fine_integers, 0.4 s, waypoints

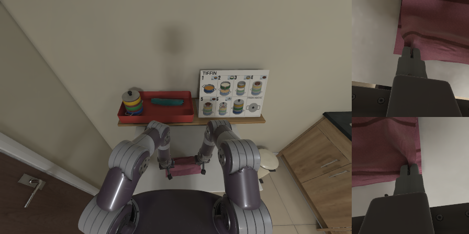R 407 -172 87, 14 1 -99, 12 -99 1, 2. L 373 53 87, 13 -5 -99, 11 -99 7, 2. Base. Head 0 48. Camera 22 -1 1017, 67 0 -74, 0 -100 0
40734,-17151,8676,-31259,-1859,-2275,200,37309,5332,8660,30707,1813,1936,198,0,0,0,-12,8380

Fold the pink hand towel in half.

39383,-17733,6208,-31292,-2221,-1809,0,35480,4709,6198,30765,2191,1429,0,-1,3,1,-15,8378
